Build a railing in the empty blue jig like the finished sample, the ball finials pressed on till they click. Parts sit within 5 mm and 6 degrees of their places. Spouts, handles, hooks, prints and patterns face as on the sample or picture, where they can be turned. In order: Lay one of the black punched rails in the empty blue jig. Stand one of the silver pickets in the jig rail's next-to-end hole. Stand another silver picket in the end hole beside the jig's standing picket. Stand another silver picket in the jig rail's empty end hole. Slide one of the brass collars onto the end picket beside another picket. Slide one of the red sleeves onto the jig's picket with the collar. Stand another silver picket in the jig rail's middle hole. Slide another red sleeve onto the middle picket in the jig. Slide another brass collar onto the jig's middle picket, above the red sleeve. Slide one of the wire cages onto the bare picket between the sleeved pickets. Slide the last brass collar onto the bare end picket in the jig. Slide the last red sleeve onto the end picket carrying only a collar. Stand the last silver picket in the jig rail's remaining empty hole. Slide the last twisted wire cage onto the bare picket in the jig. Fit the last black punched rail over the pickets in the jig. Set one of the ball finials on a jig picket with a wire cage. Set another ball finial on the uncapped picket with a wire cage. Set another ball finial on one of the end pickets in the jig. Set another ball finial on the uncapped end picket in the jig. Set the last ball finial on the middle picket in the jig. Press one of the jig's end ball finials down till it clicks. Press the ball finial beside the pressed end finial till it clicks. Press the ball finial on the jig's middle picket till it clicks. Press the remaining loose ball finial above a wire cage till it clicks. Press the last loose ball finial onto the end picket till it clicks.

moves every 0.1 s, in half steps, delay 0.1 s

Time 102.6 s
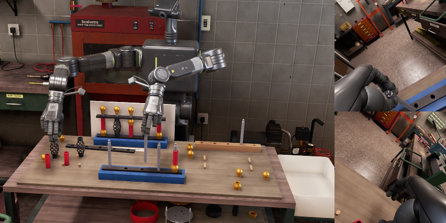C520 R388683647500600495494495400048t515515625i523578625m506578626r490541566l479540559e386635752 L482666632489599492506509599002t514463625i524446626m506446625r490457556l478458551e552614710

R459548509498502501500 L497510495e486524500
R483536506
hold
R499502503
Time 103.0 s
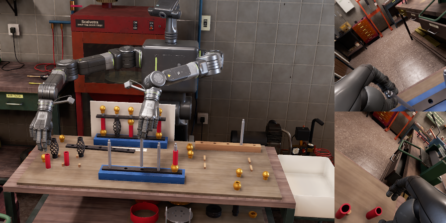C520 R382690648500600495493495400048t515515625i523578625m506578626r490541566l479540559e386638753 L481667631489599492506509599002t514463625i524446626m506446625r490457556l478458551e550617710

hold
L502498503
hold
hold
R507496503 L505496504
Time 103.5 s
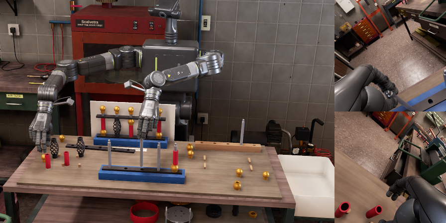C520 R381690648500600495493495400048t515515625i523578625m506578626r490541566l479540559e386638753 L481668631489599492506509599002t514463625i524446626m506446625r490457556l478458551e550617710

R508496502 L508498505
hold
hold
R504496502
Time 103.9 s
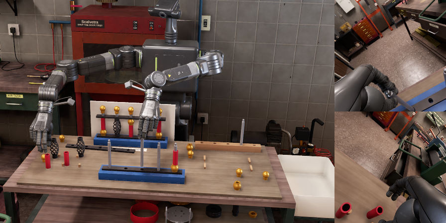C520 R382690648500600495493495400048t515515625i523578625m506578626r490541566l479540559e386638753 L481668631489599492506509599002t514463625i524446626m506446625r490457556l478458551e551617710

hold
hold
L504498502
L503502501
L504504500e493516497
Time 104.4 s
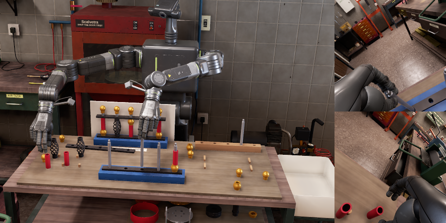C520 R382690648500600495493495400048t515515625i523578625m506578626r490541566l479540559e386638753 L481668631489599492506509599002t514463625i524446626m506446625r490457556l478458551e551617710

L504506500e495522496
L503506501e495524496
L503506501e496520498
L502508503t505487496m499503499e496516498
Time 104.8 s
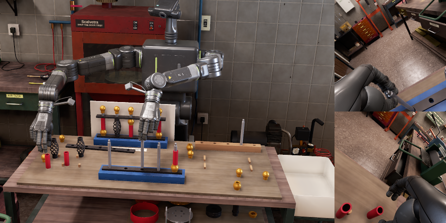C520 R382690648500600495493495400048t515515625i523578625m506578626r490541566l479540559e386638753 L481670631489599492506509599002t514463625i524446626m506446625r490457556l478458551e551621709

L502508503e497518499
L502508503e494518499
L502508503e497520499
L504506502e497518499
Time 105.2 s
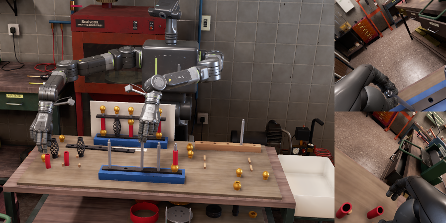C520 R382690648500600495493495400048t515515625i523578625m506578626r490541566l479540559e386638753 L481672631489599492506509599001t515463625i524447626m505447625r490457556l478458551e551624709

L505512504
L502508503t501487496i498509497m500504498
L501508502
L499508503
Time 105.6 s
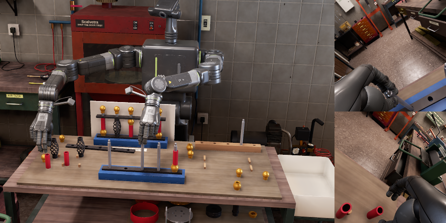C520 R382690648500600495493495400048t515515625i523578625m506578626r490541566l479540559e386638753 L482674631489599492506509599001t515463625i525446626m505447625r490457556l478458551e552626709

L502508503
L502508503
L502508503
L501508502
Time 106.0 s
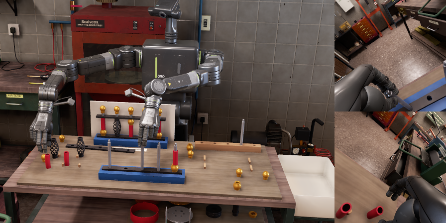C520 R382690648500600495493495400048t515515625i523578625m506578626r490541566l479540559e386638753 L481676631489599492506509599001t515463625i525446626m505447625r490457556l478458551e551627709

L501506502
L501506502
L502506503
L502504503e496516500
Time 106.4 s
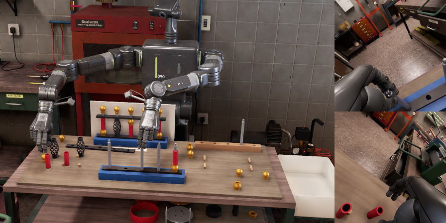C520 R382690648500600495493495400048t515515625i523578625m506578626r490541566l479540559e386638753 L481678631489599492506509599001t515463625i525446626m505447625r490457556l478458551e551629709

Le496514500
hold
L504498502t503487495i497510496
hold
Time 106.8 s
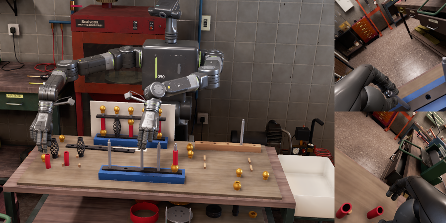C520 R382690648500600495493495400048t515515625i523578625m506578626r490541566l479540559e386638753 L481679631489599491506509599001t515463624i524447626m505447625r490457556l478458551e551630709

R504500502t500505500i500496500m500496500 Lt502492498i498506498m500502499
R503512501t500506500i500495500m500494500 Lt500498500i500501500m500501500
R503526501i500495500 L502496503t500501500i500499500m500499500
R503538501t500506500i500495500m500494500 L504494502t500501500i500499500m500498500
R506540501t500505500i500495500m500494500 L503488501t500502500i499498500m500497500
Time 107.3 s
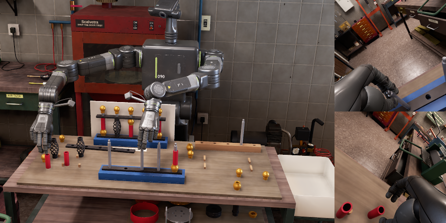C520 R382694648500600495493495400037t515521625i523573625m506572626r490541566l479540559e386640752 L481679631489599492506509599004t515464625i525445627m505446625r490457556l478458551e551630709

R506536501t500506500i500495500m500494500 L503472501t500502500i499498500m500497500
R504526502t500506500i500495500m500494500 L504454502t500506499i500491499m500493500r500501502l500501501
R503512501t500506500i500495500m500494500 L507442503t500510499i500485499m500488500r500502505l500501503
Rt500506500i500495500m500494500 L522442501t500514500i500484499m501484501r500501504
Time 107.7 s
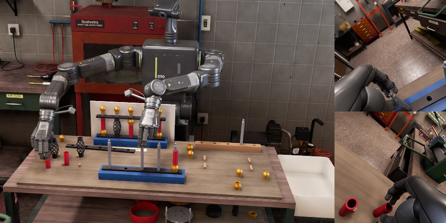C520 R383700647500600495493495400023t515528625i523567625m506565626r490541566l479540559e387643752 L481673630489599491506509599013t514468624i524440626m505440625r490457557l478459552e552627709

R504496502t500506500i500495500m500494500 L546450495t500517500i499484499m501482500r500502506l501501505
Rt500506500i500495500m500494500 L577466487502498499500t501517500i499485499m501482500r500501505e553480495
Rt499501499i500495500m500499499 L603482480501496497500t501511500m500489500r500501504l500500503e570488494
Rt500506498i500498499m500497498e502496499 L617496479502496496500r500500502l500500502e581494497
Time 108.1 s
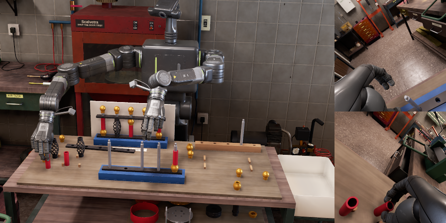C520 R383701647500600495493495400014t515531626i524561626m506560626r490541566l479540559e387643752 L493665628490599492505509599057t515489624i523417625m506417625r490459564l478460557e561623708

Rt500511497i499498499m500496498r500500499l500500499 L621510479502494496500r500500502e578508501
Rt501513496i499497498m500494498r500500497l501500497 L623514478502494496500i500500501e572508502
Rt501511497m499495498 L621526479502494496500l501500501e570514506
Rr500500497 L618526478502494496500e561514507
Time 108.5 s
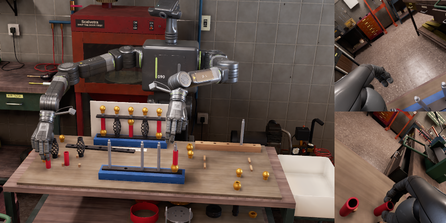C520 R383701647500600495493495400013t515533625i524562625m507560626r490541563l479540557e387642752 L516668623493599493501508600060t515491624i523416626m506416625r490460566l478460559e576624709

Rm499494498r500500497l500500498 L615534480501492494500l500501501e555518508
Rl500500498 L617536479501492494500e551518510
Rr500500497l500500498 L615540480501492494500
Rl500501498 L614540479501492497500
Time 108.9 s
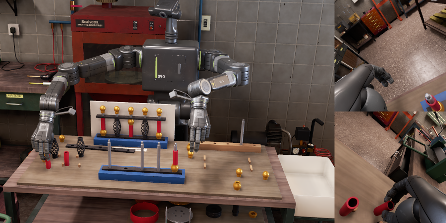C520 R383701647500600495493495400012t516533625i524562625m506559626r490541560l479540555e387642752 L535674620496600494497506600060t515491625i523416626m506416625r490460566l478461560e587628711

Ri499495499r500501497l500501498 L612546480501492497500
L610550481502494496500
L609556482501494494500
Rr499501499l500501499 L603560483500494496500e518528506
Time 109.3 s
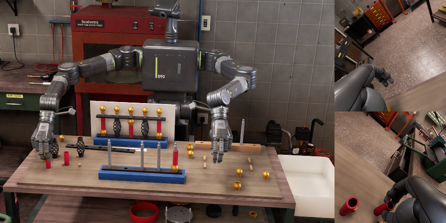C520 R383701647500600495493495400012t516533625i524562625m506559626r490541557l478541552e387642752 L556683615499600495493505600060t515491625i523416626m506416625r490460566l478461560e594633713

L589564484501494497500e506528506
Rt500510497i499494498l500501499 L571562489
Rr500501499 L543552494
Rt500511497 L522542498
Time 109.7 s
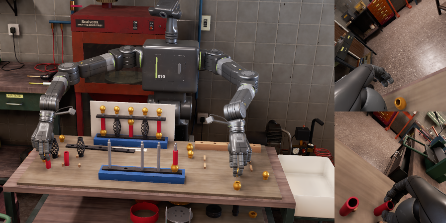C520 R383701647500600495493495400012t515533625i524562625m506559626r490542557l478542552e387642752 L572695612500600495490505599060t515491625i523416626m506416625r490460566l478461560e595639714

L507522500
hold
hold
hold
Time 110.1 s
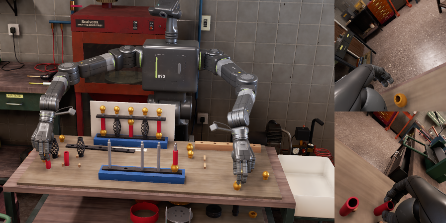C520 R383701647500600495493495400012t515533625i524561625m506559626r490543556l478542551e387642752 L573700612500600495490505599060t515491625i523416626m506416625r490460566l478461560e594641714

hold
R503480501 L504508502t500496500i500503500m500504500
R506462501 L504520502t500495500i500504500m500505500
R518440498 L503534501m500505500
R536428497 L503538501t500496500i500505500m500505500
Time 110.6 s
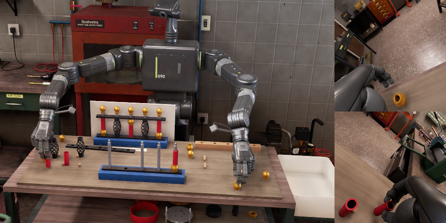C520 R383697647500600495493495400012t515533625i524561625m506559626r490543556l478542551e387640752 L574702612501600495490505599053t515487625i523419626m506420625r490460566l478461560e593642713

R560420491t501512496i499494498m500494497 L503534501t500496500i500505500m500505500
R580418488t501513496 L504528502t499496500i500505500m500505500
R596422485 Lt499496500i500506500m500505500
R601428484i499493498e522468467 L502504503t500496500i500506500m500505500
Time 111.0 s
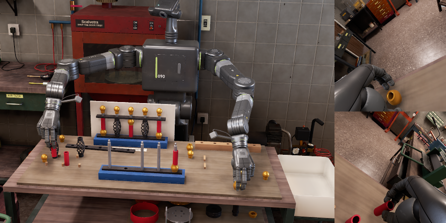C520 R397681645500600494493494400011t515534625i524561625m506558625r490543556l478542551e388635750 L574709611500600495490505599041t515482625i523426626m506426625r490460566l478461560e591646713

R603432483e528466461 Lt500496500i500506500m500505500
R603436483 L502498503t500495500i500506500m500505500
R606438481 Lt500495500i500507500m500505500
R609440482 Lt500495500i500507500m500505500
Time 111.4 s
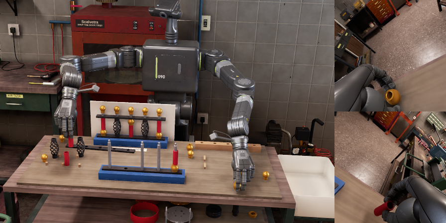C520 R414671641499600495493495400011t515534625i524561625m506558625r490543556l478542551e393629743 L574709612501600495490505599031t515478625i523432626m506432625r490460566l478461560e591646713

R609444482 Lt500495500i500507500m500505500
R609446482e555470452 Lt500499500i500502499m500505500
R609450482e560470453 Lm500505500
R613452481e570468449 Lm500505500
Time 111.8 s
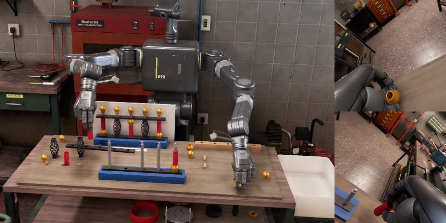C520 R434660637499600495493495400011t515534625i524561625m506558625r490543556l478542551e403624734 L574709611501600495490505599025t515477625i524436626m506438626r490460566l478461560e591646713

R613458481e575472451 Lt501493499i500505499m500501499
R615462480 Lt501488498i500507499m500502498r500500498l501499498
R613470481 Lt501484496i499508498m500504497r500500497
R613480481 Ll501499497
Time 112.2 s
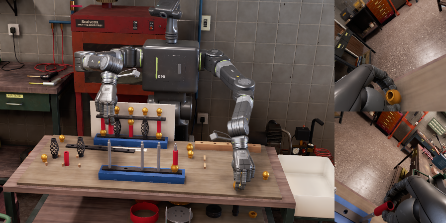C520 R456653633499600495493495400011t515534625i524561625m506558625r490543556l478542551e417619725 L574709611500600495490505599022t515475625i524437626m506439625r490460565l479461559e591646713

R598494484 Lt501487497i498508498r500500497
R583504486 Lt502487497r500500497l500500498
R557516493 Lr500500497l500500498
R536522497
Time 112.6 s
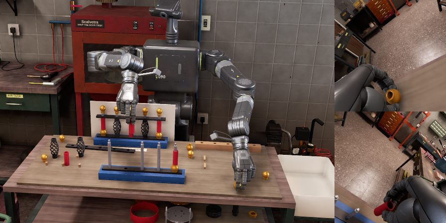C520 R474653630499600495493495400011t515534625i524561625m506558625r490543556l478542551e430619720 L574709611500600495490505599022t514475624i524437626m506439625r490460562l479460556e592646713

R513516499e514504496 Li499509497r500500497l500499498
hold
Lr500499497l500499498
hold
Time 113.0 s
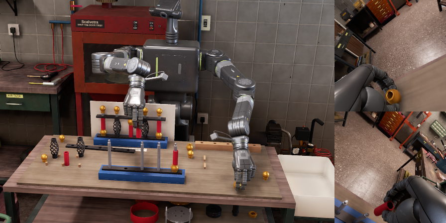C520 R477655629499600495493495400011t515534625i524561625m506558625r490543556l478542551e432619720 L574709611500600495490505599021t514475624i524437626m506439625r490460559l478459553e591646713

R498498504 Ll500499498
Lr500499499
hold
R493500504 L495496503
Lt503487497r499499499
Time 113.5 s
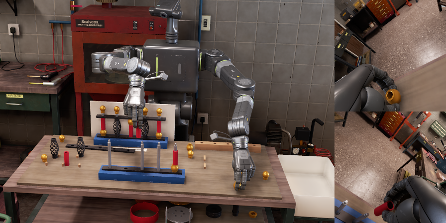C520 R477656629499600495493495400011t515534625i524561625m506558625r490543556l478542551e432619720 L574709611500600495490505599021t514475624i525437626m506439625r490458557l478458551e591646713

L495494503
hold
hold
R498496504
R499498506
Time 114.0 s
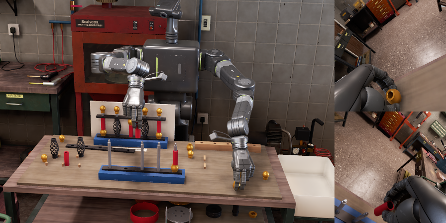C520 R477656629499600495493495400011t515534625i524561625m506558625r490543556l478542551e431619720 L574709611500600495490505599022t515475625i525437626m506439625r490457556l478458551e591646713

R507502507
R516508511
R523510514
R520510513
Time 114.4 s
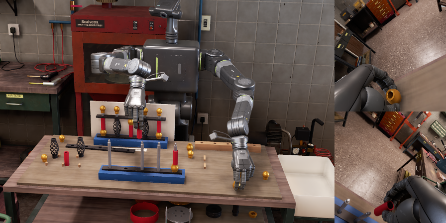C520 R479657630499600495493495400011t515534625i524561625m506558625r490543556l478542551e431620720 L574709611500600495490505599022t515475625i525437626m506439625r490457556l478458551e591646713

R511510510
R503512505
R499516503
R498518504
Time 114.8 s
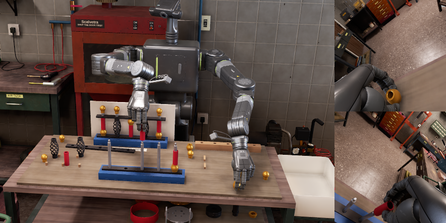C520 R481660631499600495493494400011t515534625i524561625m506558625r490543556l478542551e432621719 L574709611500600495490505599022t515475625i525437626m506439625r490457556l478458551e591646713

R498522504
R498524504
R497530502
R497538502
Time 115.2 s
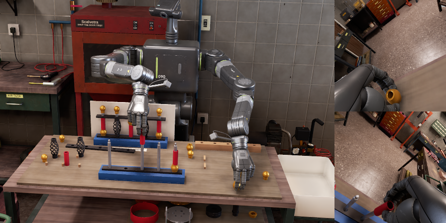C520 R481665631499600495493495400011t515534625i524561625m506558625r490543556l478542551e431624719 L574709611500600495490505599022t515475625i525437626m506439625r490457556l478458551e591646713

R497548502e502520496
R498554501
R498560501
R499566503
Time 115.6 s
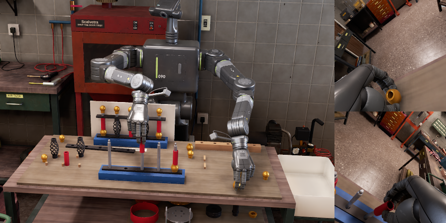C520 R480676631499600495493495400011t515534625i524561625m506558625r490543556l478542551e431629719 L574709611500600495490505599022t515475625i525437626m506439625r490457556l478458551e591646713

R499566503
R498564504 L498496504
R498554504
R498540504
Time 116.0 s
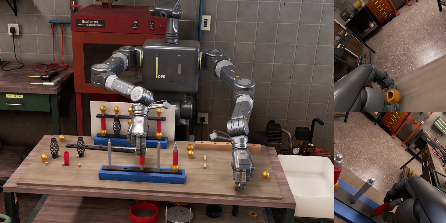C520 R480689631499600495493495400011t515534625i524561625m506558625r490543556l478542551e431636719 L574709611500600495490505599022t515475625i525437626m506439625r490457556l478458551e591646713

R499520503
hold
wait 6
R499494503t501506499i499496499m500497499
Rt500499500i500499500m500499500 Lt503486497i498509497m500503499
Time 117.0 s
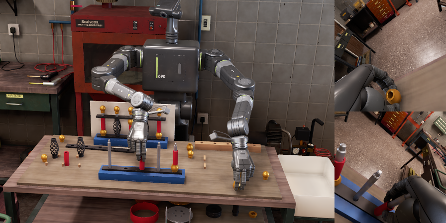C520 R481691631499600495493495400011t515534625i524561625m506558625r490543556l478542551e431637719 L574709611500600495490505599022t515475625i525437626m506439625r490457556l478458551e591646713

R499494503i500501500m500501500
R498492504t500499500i500502500m500502500 L498494504
R498476504t500499500i500503500m500503500e500484500 L498478504
R498456504t500498500i500503500m500503500e501474497 L496458505
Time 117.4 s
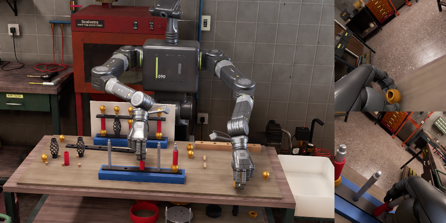C520 R481690631499600495493495400016t515531625i524563626m506560626r490543556l478542551e431636719 L573709611500600495490505599022t515475625i524437626m506439625r490457556l478458551e591645713

R499432503t500492500i500508500m500509500r500499502l501498502e500464500 L481434507
R499416503t500488500i500513500m500513500r500498506l500499502e505458497 L460422511500504500500
R498406501t500484500i500516500m500517500r500499505l501498505 L431414515500506500500
R492414505t500483500i500517500m501518500l500500504 L416416520500510500500e490456492
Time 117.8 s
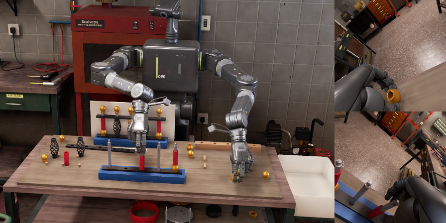C520 R481677631499600494493494400036t515522625i524574626m506572626r490541560l478541553e430628719 L569697612500600495491505599022t515475625i524437626m506439625r490457556l478458551e594639713

R477430516t500486499i500513499m501514499r500500502l500499502 L401420522500512500500e479456489
R457446529i500506499r500500502l500500502 L394422523500514500500e472458489
R431464545i500502500r500500502 L387428523500514500500
R411478558501500497500m500501500r500500502 L387430523500514500500
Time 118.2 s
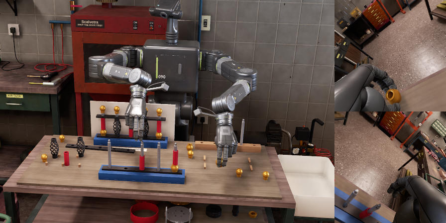C520 R476665634499600494493494400067t515506624i524588625m507588625r490541563l478540557e423623722 L551683616500600495499505600022t515475625i524437626m506439625r490457556l478458551e590631711

R400490562r500500502l500500502 L385434524500516500500
R396500564501500497500e400504560 L388436525500516500500
R399510565501500497500r500499501e408508564 L385442524500516500500
R400514567501500497500r500499501l501499501e411512572 L385446524500516500500
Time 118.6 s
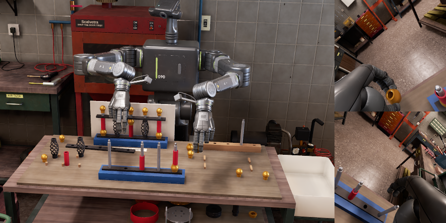C520 R457664645501600494493494400068t515506624i524589625m507588625r490541565l478540559e403624734 L529671620500600495509505599022t515475625i524437626m506439625r490457556l478458551e580625709

R402522566501500497500e419518574 L384450525500514500500
R401524564501500497500e425516580 L384454525500514500500
R403528563501500497500 L384464525500512500500
R404528565501500497500 L383470524498512501500
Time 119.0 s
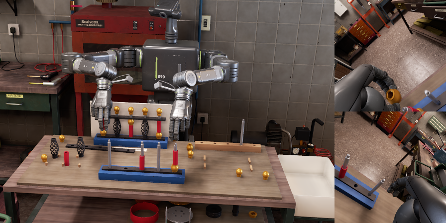C520 R436669659503600494492494400068t515505624i524589625m507588625r490540566l479539560e388627749 L504661625499600495519505598022t515475625i524437626m506439625r490457556l478458551e564621708

R407534563 L394490523498510501500
R410536560501500497500 L413502519
R419538555 L441516515500504500500
R433540547 L466522509
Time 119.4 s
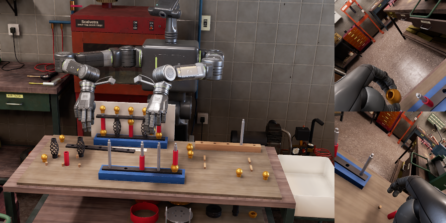C520 R418676670505600494492494400068t515505624i524589625m507588625r490540566l479539560e378631766 L486662628499600495524505597022t515475625i524437626m506439625r490457556l478458551e549622710

R455538533 L487516506
R472532520
R489520509 L504500502
hold
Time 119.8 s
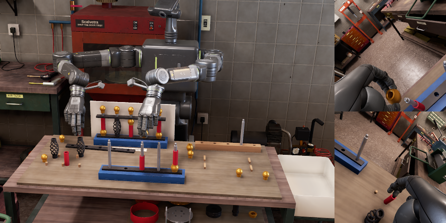C520 R411683675505600494492495400068t515505624i524589625m507588625r490540566l479539560e376633773 L484664628499600495524505597022t515475625i524437626m506439625r490457556l478458551e548623710

R502498503
hold
hold
hold
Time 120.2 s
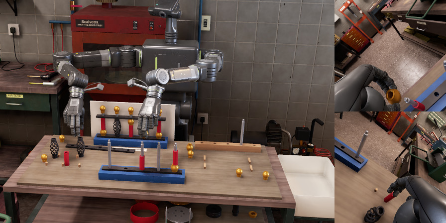C520 R411683675505600494492495400068t515505624i524589625m507588625r490540566l479539560e376633773 L484664629499600495525505597022t515475625i524437626m506439625r490457556l478458551e548623710

hold
R507498500 L506496501
L508496502
hold
hold
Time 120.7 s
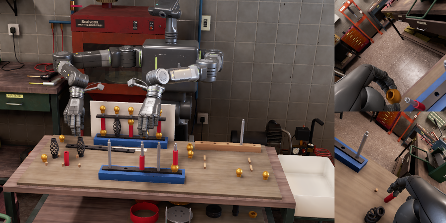C520 R412683675505600494492495400068t515505624i524589625m507588625r490540566l479539560e376633773 L484664628499600495524505597022t515475625i524437626m506439625r490457556l478458551e548623710

hold
R502512503t500503500i500498500m500498500 L494504506t501486496
R504530502t500506500i500495500m500495500 L487508510
R503548501 L485512510e480500503
